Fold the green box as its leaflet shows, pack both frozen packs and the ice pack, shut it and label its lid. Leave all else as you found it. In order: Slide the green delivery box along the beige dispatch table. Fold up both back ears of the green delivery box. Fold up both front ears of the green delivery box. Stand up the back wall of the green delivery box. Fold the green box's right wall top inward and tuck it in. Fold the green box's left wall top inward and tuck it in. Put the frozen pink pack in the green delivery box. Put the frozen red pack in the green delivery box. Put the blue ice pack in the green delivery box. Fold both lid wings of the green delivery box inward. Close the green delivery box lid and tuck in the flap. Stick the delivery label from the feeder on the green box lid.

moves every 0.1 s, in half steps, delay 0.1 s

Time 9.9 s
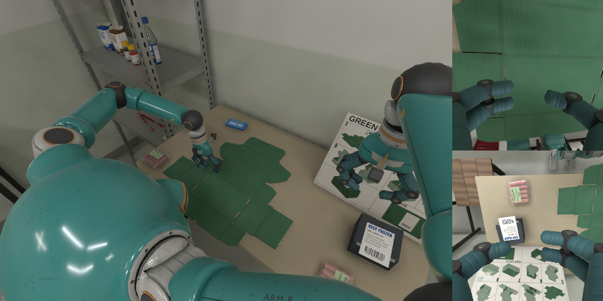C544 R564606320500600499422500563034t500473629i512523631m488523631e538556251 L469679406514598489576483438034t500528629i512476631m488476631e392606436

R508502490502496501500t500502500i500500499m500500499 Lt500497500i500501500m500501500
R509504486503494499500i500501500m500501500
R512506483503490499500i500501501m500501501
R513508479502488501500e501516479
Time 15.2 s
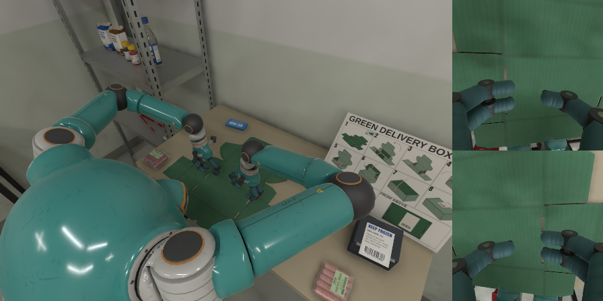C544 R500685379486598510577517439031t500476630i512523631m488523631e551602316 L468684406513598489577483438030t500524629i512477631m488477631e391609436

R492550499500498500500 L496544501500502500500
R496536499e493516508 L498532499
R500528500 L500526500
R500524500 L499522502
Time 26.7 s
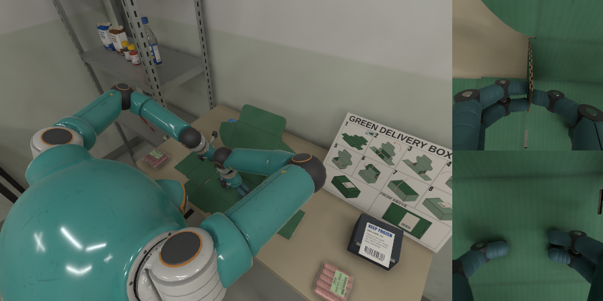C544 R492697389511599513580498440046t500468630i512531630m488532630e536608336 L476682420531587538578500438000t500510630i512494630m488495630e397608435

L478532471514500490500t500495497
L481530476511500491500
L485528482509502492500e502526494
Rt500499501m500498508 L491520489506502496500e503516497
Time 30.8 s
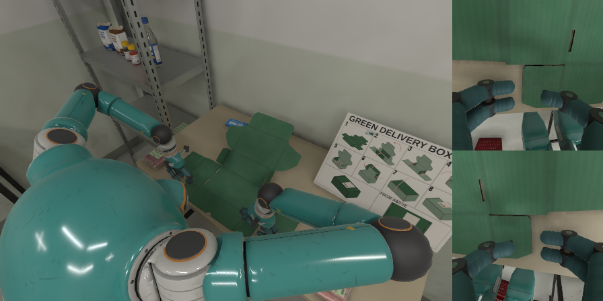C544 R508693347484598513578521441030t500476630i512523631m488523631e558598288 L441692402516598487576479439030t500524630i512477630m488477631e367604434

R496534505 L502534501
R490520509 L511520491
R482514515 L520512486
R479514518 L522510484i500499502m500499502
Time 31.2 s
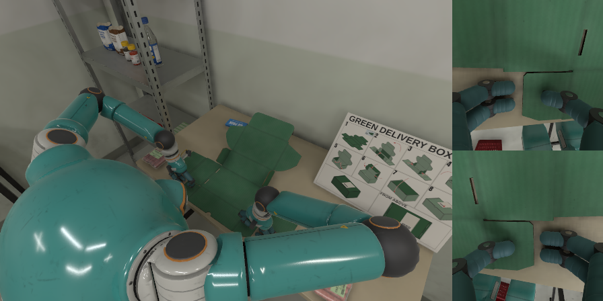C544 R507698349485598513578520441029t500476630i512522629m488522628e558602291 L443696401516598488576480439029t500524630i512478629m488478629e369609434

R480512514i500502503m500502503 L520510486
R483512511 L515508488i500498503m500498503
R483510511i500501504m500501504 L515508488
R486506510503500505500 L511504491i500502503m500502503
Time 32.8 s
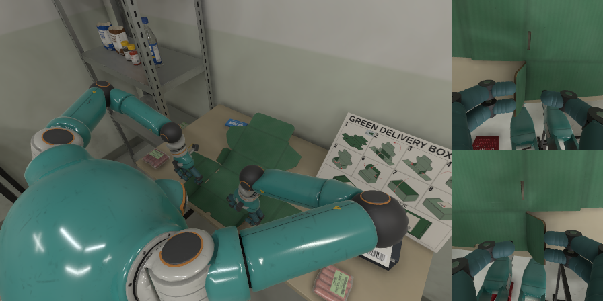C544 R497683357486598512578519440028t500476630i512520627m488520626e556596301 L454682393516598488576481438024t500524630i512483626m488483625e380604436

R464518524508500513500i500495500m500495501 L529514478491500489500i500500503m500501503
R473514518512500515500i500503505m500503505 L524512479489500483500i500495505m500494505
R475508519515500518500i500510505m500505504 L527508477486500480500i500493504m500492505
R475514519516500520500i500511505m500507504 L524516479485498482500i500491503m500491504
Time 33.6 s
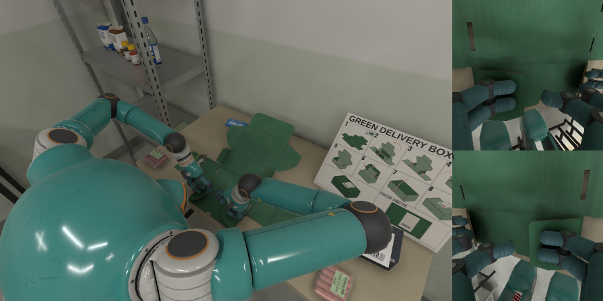C544 R484690367463589528570546446028t500476630i512522630m488520630e555608302 L465688384537588471569453445030t500524630i512478631m488477631e381616435

R494522506512500515500 L506522494488500485500
R497514503508500509500m500503500 L503514497
hold
Lm500500501
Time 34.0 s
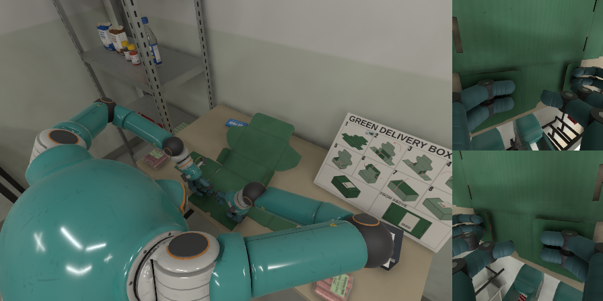C544 R483692367457584534566555449030t500476630i512523630m488522630e555612298 L466691383543584466565445447030t500524630i512477630m488476630e377619433

hold
R499512502501500503500t500505499i500497501m500498501 L500506500498500499500t500504500i500495501m500496501
R506500494495500496500m500497501 L485478514506500508500t500508500i500489501m500490501e499468508
R513488487489500488500t500505500i500496501m500497501 L468448533516500520500i500488501m500489501e502436513
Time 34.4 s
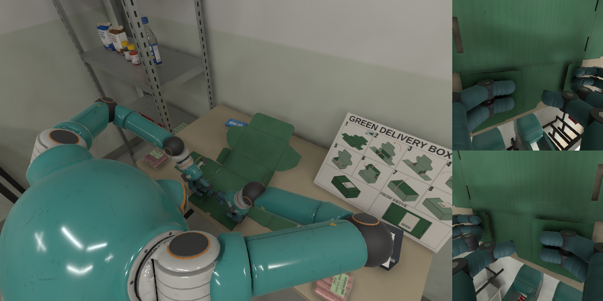C544 R483692367458585533567553448025t500478629i512521630m488520630e556612298 L466691383541585466566447447033t500526630i512476630m488475630e377619434

R517476482489500483500t500503500i500496500m500496500 L473436548525498527500i500492500e519426513
R518476479489500482500t500502500i500495500m500495500 L491450550528498531500i500499500m500499500
R516484478489500482500t500503500i500495500 L530466542533498528500m500502500
R516490478490502480500t500503500i500496500m500496500 L564482535537498523500i500502500
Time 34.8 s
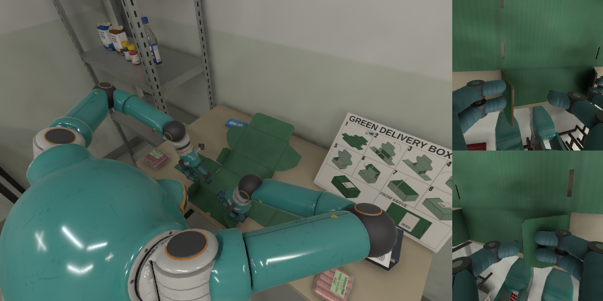C544 R487688363469592526573540444017t500482629i512516630m488516630e556607300 L462679393524596484575472440048t500532629i512467631m488467631e382606436

R512494477491502478500t500503500i500495500m500496500 L581510521534498518500
R510498476491500478500t500501500i500495500m500496500 L584536507530498512500
R508500477493500478500t500498500i500498501m500501501 L577556497523498508500
R505500479493502477500t500505497i500496498m500496498 L566562493516498503500
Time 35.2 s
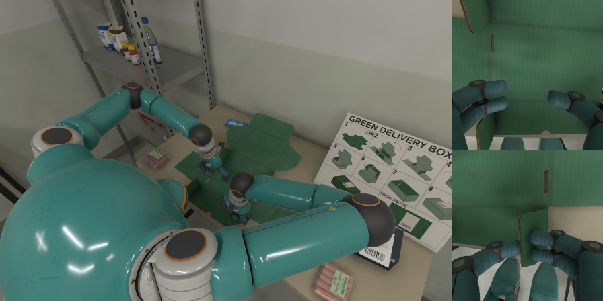C544 R491687358485597520578524442010t500485630i512510630m488512630e555604304 L479683397512599508578495437047t500532629i512468631m488469631e407606433

R505504480493502477500t500512493i500492495m500491495e487496538 L540558495510500501500
R503506484493502477500t500516490i500489493m500487493 L515552499
R501508485495502477500t500512493 L503548499
R499510485494502479500t500510495i500489494m500491496 L500542500e502520494
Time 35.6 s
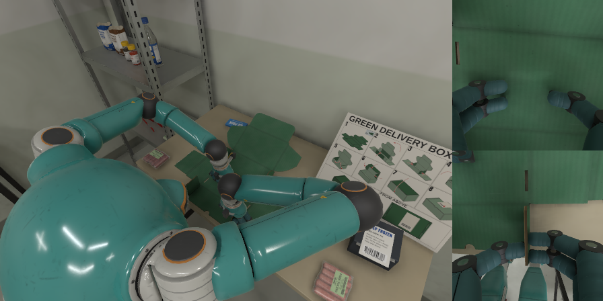C544 R492687354505599515580506440000t500491625i512508629m488507628e552603313 L486696397510598514578501438046t500532629i512469631m488469630e420615427

R498510487496502488500t500510496 L499528497e501510496
Ri500488494 Lt500498500i500502499m500502502
Lt500496501i500504499m500504503
Li500503499
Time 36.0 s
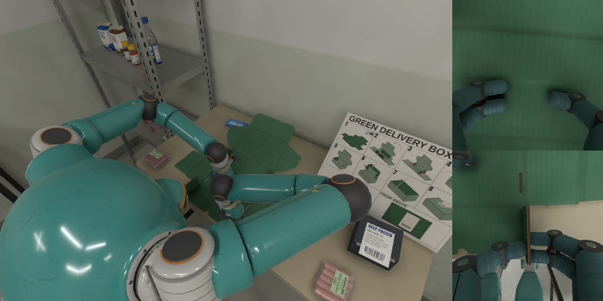C544 R493687353511598515579501439000t500491626i512508629m488507628e551603316 L487697397511598514578500437046t500532627i512469630m488468627e420615426

Lt500498501i500501500m500504503
Lt500500502m500503504
Li500499501
hold
Lm500502504
Lt500501502
Ri500488492m500491495 Li500498501
Rt500509496i500489493
R500502494t500506499i500491495m500493497
R503494499496498501500t500504500i500493496m500495498
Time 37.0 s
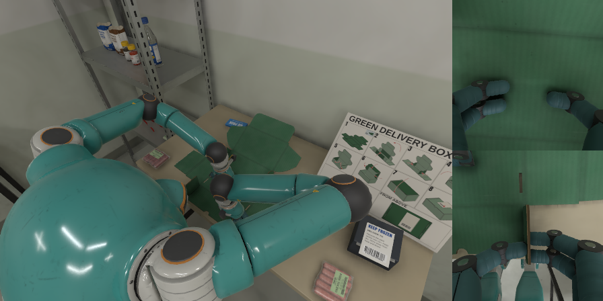C544 R493687353510598514579501438000t500491626i512507629m488507628e551604316 L487697397511599514578500437044t500531627i512471630m488468626e420615426

R508486507495498503500t500503500m500496499
R515478518497500503500i500494496m500497498
R524478529497500503500i500495496m500498498
R528484537494500504500t500505498i500494497m500497499
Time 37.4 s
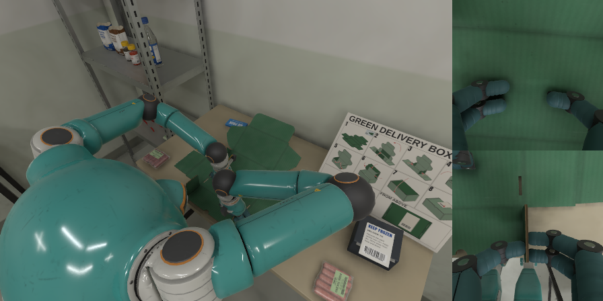C544 R494685355509599512579500439000t500490629i512507630m488506629e551601315 L487697397511598514578500437044t500531627i512471630m488468627e420615427

R532488543494500504500 L496522499
R534496543494500504500
R534506543494500504500t500504498i500495497
R534514543494500504500m500498499
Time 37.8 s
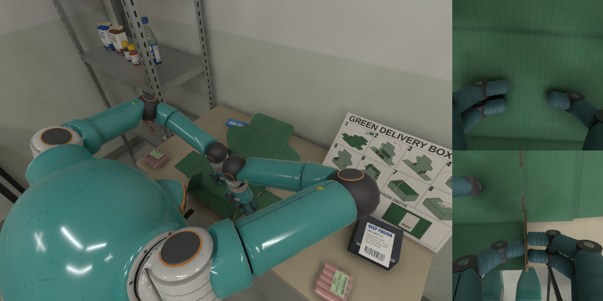C544 R499682362506600507579500439000t500490629i512506630m488506629e552597314 L487697397511598514578500437044t500531628i512471630m488469627e420615426

R535522541494500504500e496506511
R531530538494500504500e494510513
R526532534494500504500e494518513
R523532527496500505500e494520511
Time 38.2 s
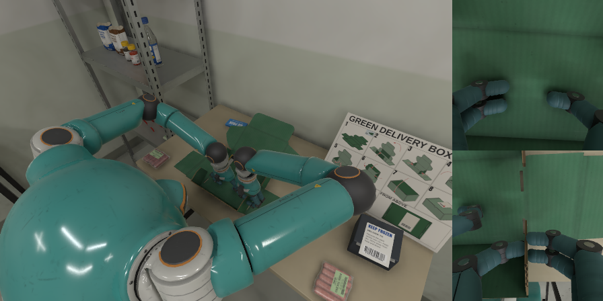C544 R506685370503600502579499439000t500490628i512506630m488506629e551598317 L487697397511598514578500437044t500531628i512471630m488469627e420615426

R515526518497500503500
hold
hold
R504506501
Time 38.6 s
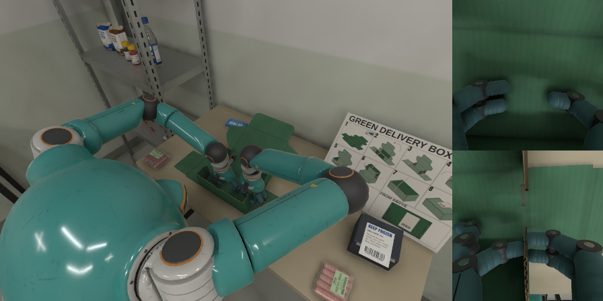C544 R508689374501600500579500439000t500490628i512506630m488506629e550601319 L487697397511598514578500437044t500531628i512471630m488469627e420615427

L496520499
Rt500509496i500492495m500494497 L496500499
Rt500513492i500488492m500490495 L496472499
L491438508496494499500
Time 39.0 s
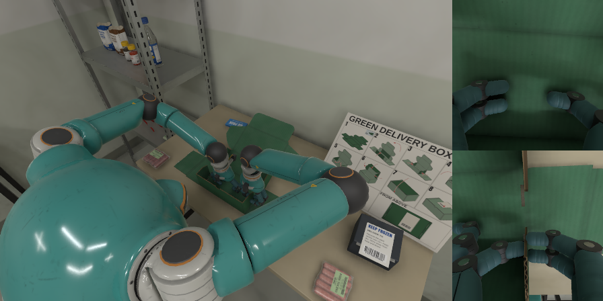C544 R508689374500600500579500439000t500491628i512506630m488506628e550601319 L486696397510599514578501437044t500531629i512470631m488470628e420615427

Rt500513492 L483410518490486499500
L469406530483476501500
L459408539476468502500
R500506500499500502500 L455432544470462502500
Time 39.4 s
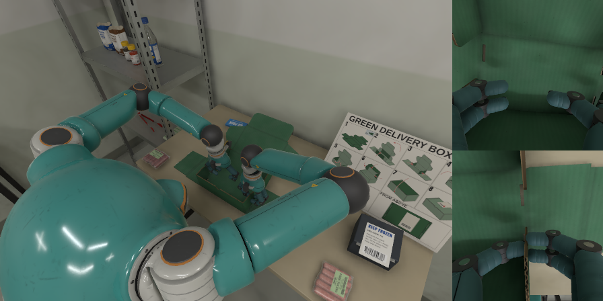C544 R509689374501600500579500439000t500491628i512506630m488506629e550601318 L483679400510599508584496446045t500532629i512470631m488469630e413605431

L455462546465456503500
L457488547463452502500
L458498543463452502500
L458502543463452502500
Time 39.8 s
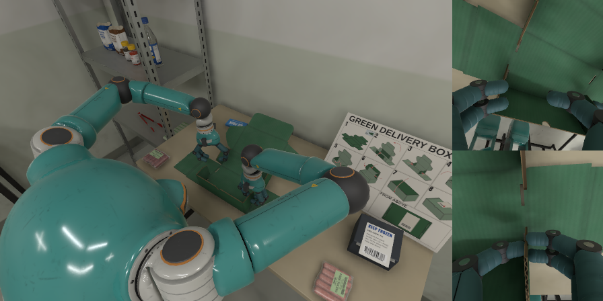C544 R509689374500600500579500439000t500491628i512506630m488506629e550601318 L473669410509599487596488477045t500532629i512470631m488469630e396602436

L459502541463452502500
L464508536465454503500e441508499
L471514528465454503500
L483524520463452502500
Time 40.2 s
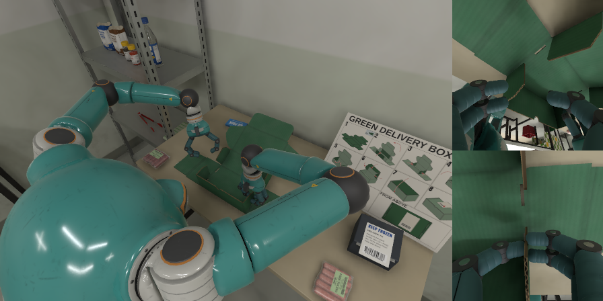C544 R509689374500600500579500439000t500491628i512506630m488506629e550601318 L465669418517592465598488516045t500532629i512470631m488469630e381604436

L492534512463452502500
L499540504465452503500
L504542501465452503500
L504544499466454501500
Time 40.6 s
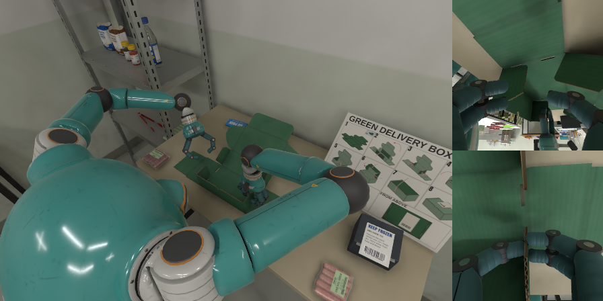C544 R509689374500600500579500439000t500491628i512506630m488506629e550601318 L463675420530581450586499551045t500532629i512470631m488469630e374610435

L505544497466454501500
L503528499477468500500
L501512498
hold
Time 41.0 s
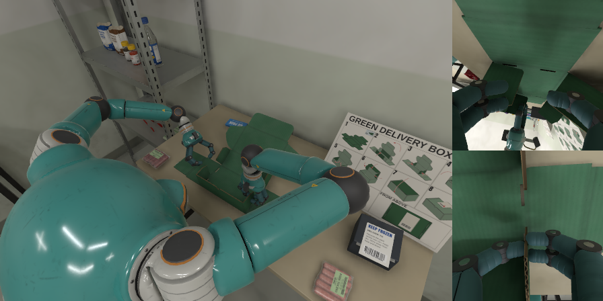C544 R509689374500600500579500439000t500491628i512506630m488506629e550601318 L464682420546569444566515573045t500532629i512470631m488469630e369618433

hold
L500502500t500501500
Lt500507504i500493504m500493504
Lt500527510i500472511m500473511
Lt500550505i500447506m500447506
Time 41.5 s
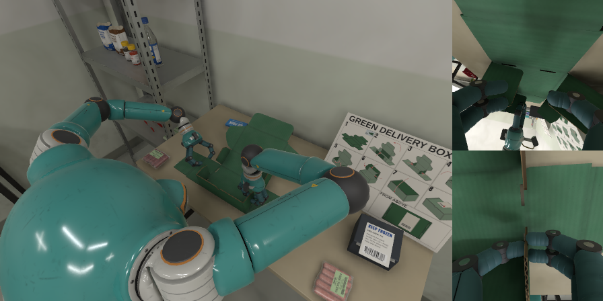C544 R509689374500600500579500439000t500491628i512506630m488506629e550601318 L464683420547569444566515574048t500533630i512468632m488468631e369618433

Lt500556494i500440493m500440494
Lt500543487i500459488m500459489
Li500481491m500481491
Lt500509494i500492495m500492495
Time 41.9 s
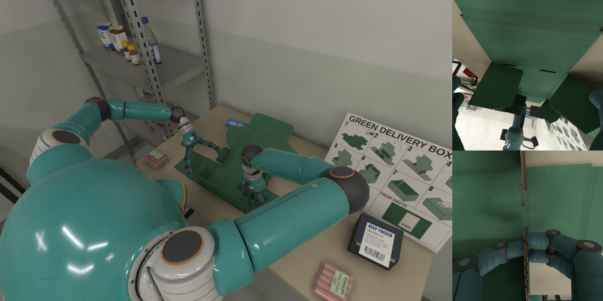C544 R509689374500600500579500439000t500491628i512506630m488506629e550601318 L464683420547569444566515574126t500593632i512406634m488406634e369618433

Lm500495497
L500502500
L508522494494498494500
L517548489487496487500
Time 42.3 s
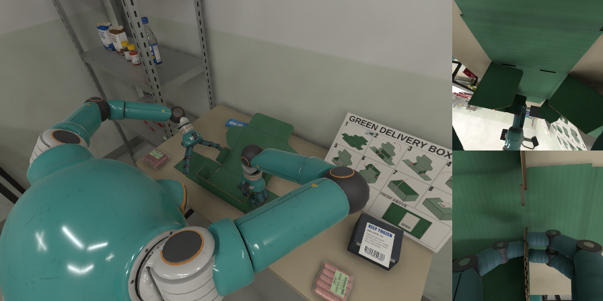C544 R509689374500600500579500439000t500491628i512506630m488506629e550601318 L464683420547569444566515574126t500601626i512398629m488397629e369618433

L525552481484496484500
R499506497 L531538477488496485500
L534522474491498489500
L534508476494498492500
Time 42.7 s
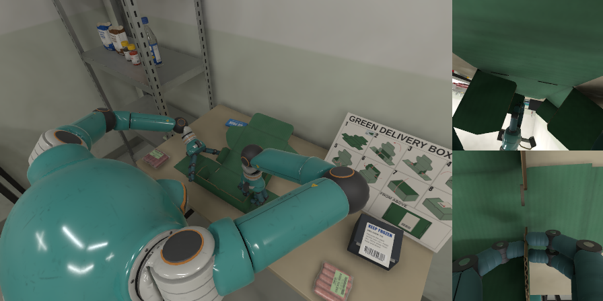C544 R509689374500600500579500439000t500491628i512506630m488506629e550601318 L469692416555558439566516574126t500601626i512398629m488397629e372630430

L523502482
L510502491498500499500m500502501
hold
Lm500503502
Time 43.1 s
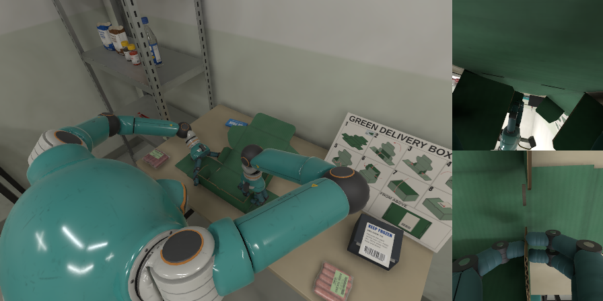C544 R509689374500600500579500439000t500491628i512506630m488506629e550601318 L474692413557554438566515574126t500602625i512398629m488396627e374633428

Lt500498502i500502501
L502498494500498500500t500495505i500505504
L501494492499498497500i500506504m500499500
L501490492499498496500t500495504i500506503m500499499
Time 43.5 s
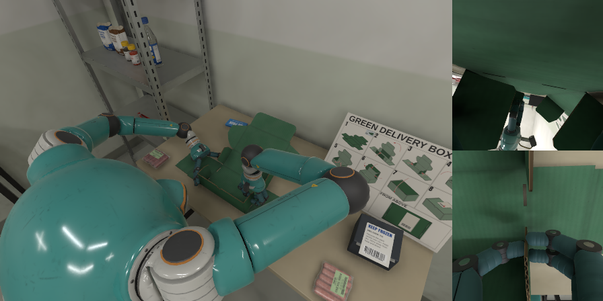C544 R509689374500600500579500439000t500491628i512506630m488507629e550601318 L474692413558553438566515574126t500601626i512400630m488399629e374633428

L499488491502500494500t500500499i500504502
L497486490501500492500i500504502
L495486490502500488500i500505504
L496486492502500488500
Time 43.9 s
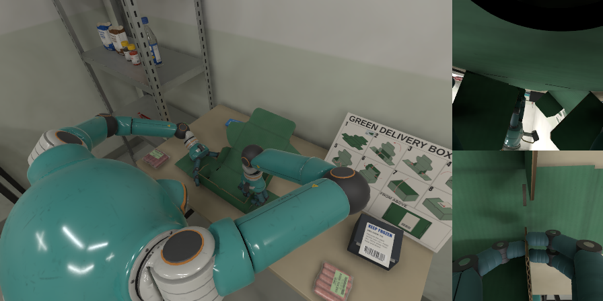C544 R509689374500600500580500439000t500491628i512506630m488507629e550601318 L474690411561550438566512574126t500600627i512406634m488399629e371633428

Rt500513491i500488493m500488494 L496486492500500487500t500500501i500504502
L496488492500500487500i500508505
L496488492500500487500t500500501
L497490495498500487500t500499500
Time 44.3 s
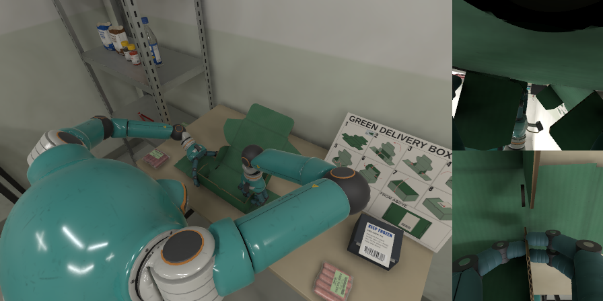C544 R509689374500600500580500439000t500491628i512506630m488507629e550601318 L473687410565545439566506575126t500602626i512413638m488399630e367635426

L497492495498502489500t500499500i500504503
L497494495498502489500i500504503
L499494496498500489500i500505503
L499498496499500491500i500506503
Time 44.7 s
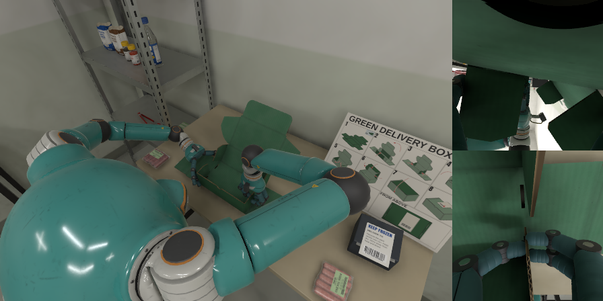C544 R509689374500600500580500439000t500491628i512506630m488507629e550601318 L472685409569538438566502575126t500602626i512418642m488399630e364637424

L501498498497500495500t500497503i500503501m500503502
L503500499497500495500t500492507i500507503m500506505
L503502499t500488509i500511504m500509507
L501504498
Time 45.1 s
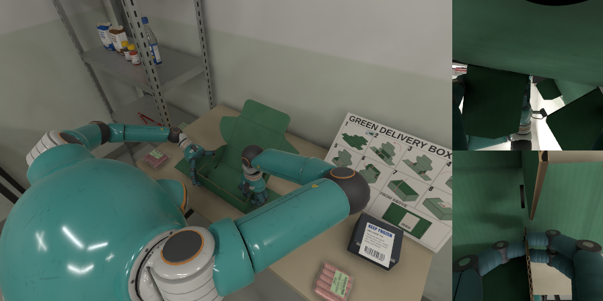C544 R509689374500600500580500439000t500491628i512506630m488507629e550601318 L472684409570535438566500575126t500600627i512421643m488402631e364639423

L501506496t500490507i500512505m500508505
L501508496t500490507i500513506m500508504
L503510497i500513505m500507503
L503512497t500489507i500517505m500509503
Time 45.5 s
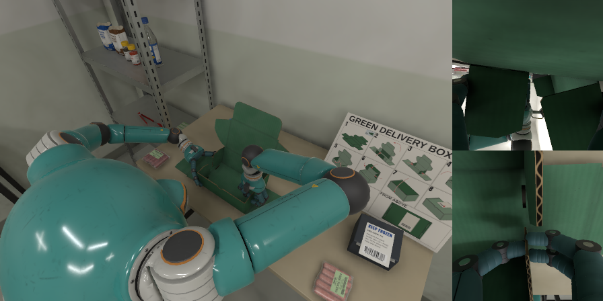C544 R509689373500600500580500439000t500491629i512506630m488507629e550601318 L472685409571534438566500575126t500593632i512425646m488412638e364639423

L503514497
L503514497
L503514497499500497500i500516504m500502501
hold
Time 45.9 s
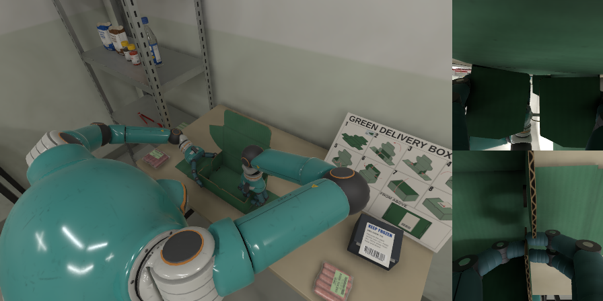C544 R509690373500600500580500439000t500491629i512506630m488507629e550601318 L472687409570536438566501575126t500589636i512428646m488420641e364640423

Li500517505m500501501
hold
hold
R497500501t500509494i500492495m500492496 L503508497t500491505i500522505m500505502
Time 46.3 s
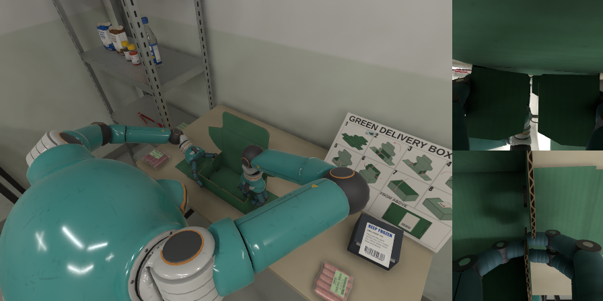C544 R509690373500600500579500439000t500491629i512506630m488507629e550601318 L472687409569536438566502575126t500588636i512428646m488421642e365639423

R497498501t500502499i500498499m500498499 L503510497499500496500t500481509i500532506m500514505
R496496499t500499500i500501500m500501500 L503510497501500496500t500478509i500535505m500516505
R496494499t500497500i500503500m500502500 L503510499t500480510i500532503m500514506
R498494499t500497499i500504499m500503499 Lt500488506i500524502m500503502
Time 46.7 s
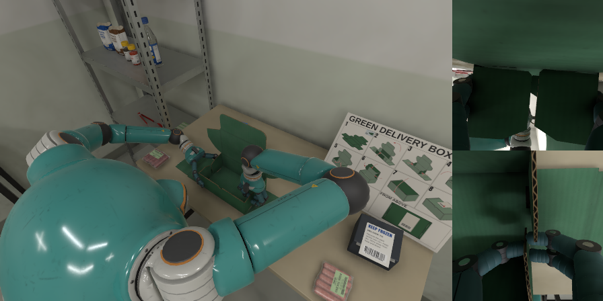C544 R509689373500600500579500439000t500490629i512506631m488508630e550601318 L472688409569538438566502575126t500584638i512432647m488429645e365639424

R500494500t500495500i500507500m500505500 L500510500501500496500t500493504i500518502m500495499
R498496499t500487500i500514500m500515500 Lt500495503i500514502m500493498
R501490498t500481502i500521501m500521501 L500508500501500496500t500496503i500511502m500493498
R502464501503500499500i500517500m500516501 L500508500t500497502i500510502m500494498
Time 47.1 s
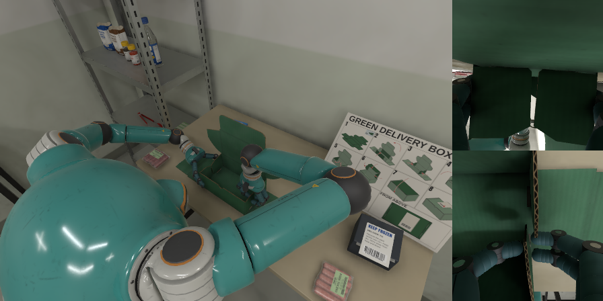C544 R508688373500600500579500439014t500483629i512514631m488515630e550600318 L472688409569539439566501575126t500586638i512431646m488426645e365639424

R506438500506500496500 L498508499501502496500t500497502i500509502m500496498
R527434488509500499500t500496500 L498508499t500497502i500508502m500496498
R549446472513500506500 L500508500501500498500t500497502i500508502
R574474456514500515500t500500499 L500510500i500507502m500498499
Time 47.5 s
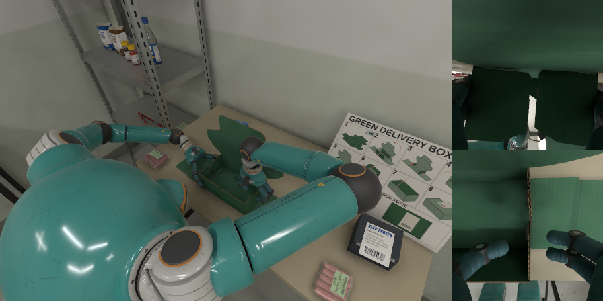C544 R512676371501600505579503439046t500468630i512531631m488530631e554592308 L472689408568540439566501575126t500589637i512430645m488419642e365638424

R591502444513498519500 L500508500501500498500
R594526441511498518500e518500386 L499510502
R589542444507500517500 L499510502500502500500t500496503i500507502
R581556447504500514500 L499510502502502501500
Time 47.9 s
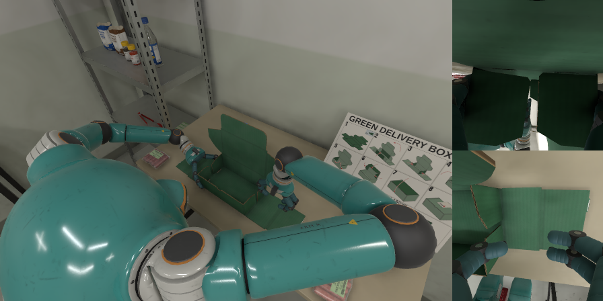C544 R528676361489598514578517440046t500468630i512531631m488530631e558591288 L472689408568541440566500575126t500589636i512429645m488417641e365638424

R572562455502498511500 Lt500496503
R548566470502500507500 L499508502500500500500
R522562486501500503500
R506540496 L498508499500500500500
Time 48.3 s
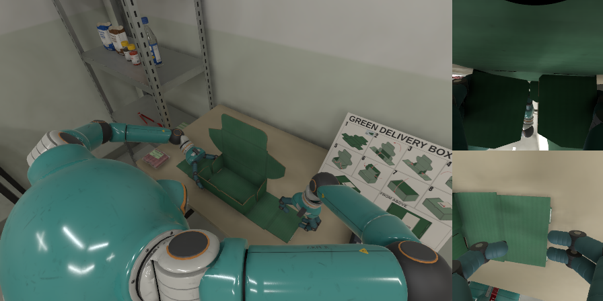C544 R543689352480597516576526441046t500468630i512531631m488530631e559597277 L472690408568543440566500575126t500590636i512428645m488417641e365638424

hold
hold
hold
hold
hold
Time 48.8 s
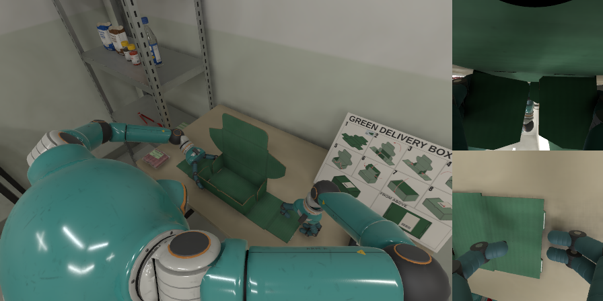C544 R543694351480597516577526441046t500468630i512531631m488530631e559599277 L472690408568543440566500575126t500591636i512429645m488417641e365638425

R501498503 Li500507502
hold
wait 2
R497500484499504502500
R494502473499508502500
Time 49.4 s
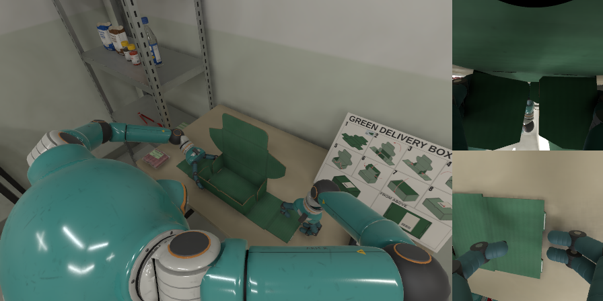C544 R543694352480597516577526441046t500468630i512531631m488530631e559599277 L472690408568543440566500575126t500591636i512429645m488417641e365638425

R494514481500506500500
R490526499
R489522509
R488512511
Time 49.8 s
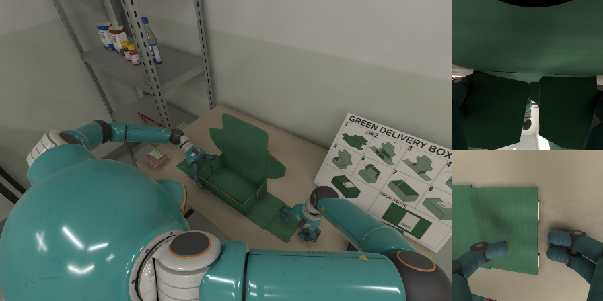C544 R542696348480597517574526438046t500468630i512531631m488530631e559600275 L472690408568543440566500575126t500591636i512429645m488417641e365638425

R485510514m500501501
R482510515
R480510516i500500502
R478508516m500502502
